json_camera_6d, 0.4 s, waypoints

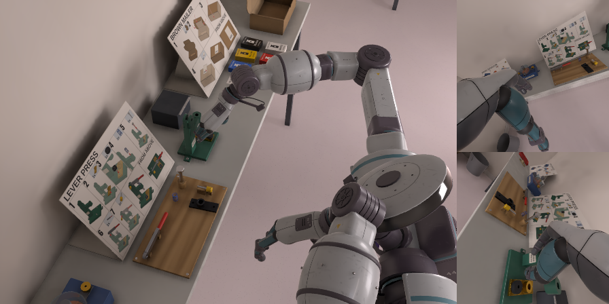R -81 -61 1865, -34 44 83, -65 53 -55, 19, tips 21 30 153, 23 86 155, 8 54 92. L 152 237 1262, 1 65 76, 100 4 -4, 119, tips 21 14 152, 30 -130 154, 6 -130 154. Base. Camera 1460, -1 -65 -76
{"right": {"position": [-0.081, -0.061, 1.865], "rotation": [0.683, 0.722, -0.105, -0.646, 0.531, -0.549], "gripper": 0.019, "thumb": [0.021, 0.030, 0.153], "index": [0.023, 0.086, 0.155], "middle": [0.008, 0.054, 0.092]}, "left": {"position": [0.152, 0.237, 1.262], "rotation": [0.057, -0.759, 0.649, 0.998, 0.037, -0.044], "gripper": 0.119, "thumb": [0.021, 0.014, 0.152], "index": [0.030, -0.130, 0.154], "middle": [0.006, -0.130, 0.154]}, "base": [0.000, 0.000, 0.000]}

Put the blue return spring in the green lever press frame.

{"right": {"position": [-0.133, 0.026, 1.741], "rotation": [0.357, 0.867, -0.348, -0.924, 0.273, -0.268], "gripper": 0.019, "thumb": [0.021, 0.030, 0.153], "index": [0.023, 0.085, 0.155], "middle": [0.008, 0.054, 0.093]}, "left": {"position": [0.152, 0.237, 1.261], "rotation": [0.057, -0.759, 0.648, 0.998, 0.037, -0.044], "gripper": 0.119, "thumb": [0.021, 0.014, 0.152], "index": [0.030, -0.130, 0.154], "middle": [0.006, -0.130, 0.154]}, "base": [0.000, 0.000, 0.000]}
